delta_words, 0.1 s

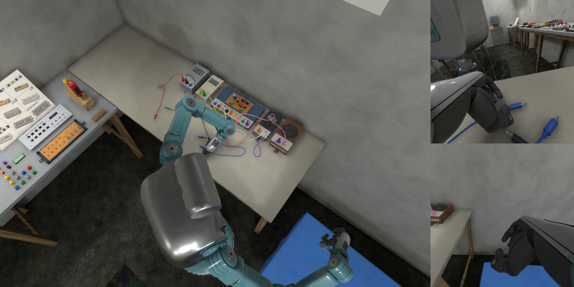R 455 1266 175, -24 86 45, 88 0 47, 9, tips 17 30 107, 18 64 108, 6 43 74. L -112 1502 704, -46 86 21, 41 0 91, 9, tips 18 -30 106, 18 -64 108, 7 -43 74. Base. Camera 1527, -3 90 44, 100 3 0

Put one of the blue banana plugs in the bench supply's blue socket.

R right 0t500500500i500500500m500500500 L left 3 down 3 away 2 tipaway 0 open 1t500500500i500500500m500500499 B500500500
